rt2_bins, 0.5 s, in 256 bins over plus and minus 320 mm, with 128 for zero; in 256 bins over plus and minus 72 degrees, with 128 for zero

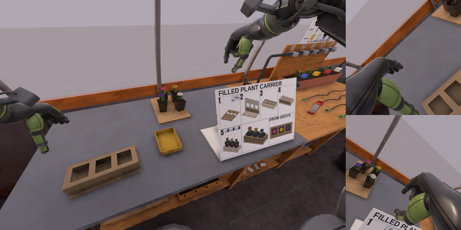R 479 -299 1156, 24 0 -97, 97 0 24, 25, tips 15 20 124, 15 75 125, 6 44 74, -10 40 66, -22 39 60. L 427 283 1003, 0 0 -100, -100 0 0, 96, tips 15 12 123, 21 -105 124, 4 -107 125, -13 -107 121, -28 -105 102. Base. Camera 105 -19 1284, 75 -16 -64, -21 -98 0

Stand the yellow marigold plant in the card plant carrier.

0 128 127 128 128 128 128 189 128 128 128 128 128 128 128 128 128 128 128 128 128 128 128 128 128 128 128 128 128 0 128 128 128 128 128 128 128 128 128 128 128 128 128 128 128 133 91 121
